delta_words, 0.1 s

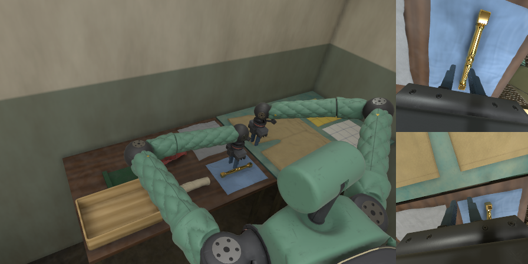R 391 981 1191, 0 100 1, 48 1 -88, 25. L 261 1021 1049, -1 100 0, 48 0 -88, 31. Camera 1073, 5 62 79, 100 -7 0

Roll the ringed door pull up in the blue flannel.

R left 18 down 11 near 7 tipaway 0 L left 38 up 1 away 10 tipaway 0
